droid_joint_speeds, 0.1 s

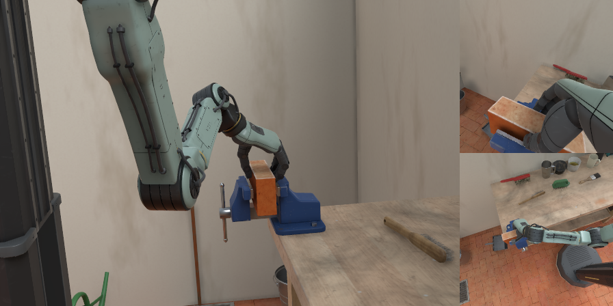R joints -72 18 97 -29 -83 73, 351 571 152, 0 37 -93, 100 2 1, 42, tips 20 25 149, 26 86 150, 5 86 150, -16 85 145. Torso joints 789. Camera 179 -875 524, 6 97 -21, 100 -8 -6

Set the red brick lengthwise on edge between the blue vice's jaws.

[0.00, 0.01, -0.08, 0.00, 0.06, 0.03, 0.77, -0.017, -0.141, 0.051, 0.000, 0.078, 0.020, -0.004, 0.045, 0.013, -0.005, 0.018, 0.002, 0.000]
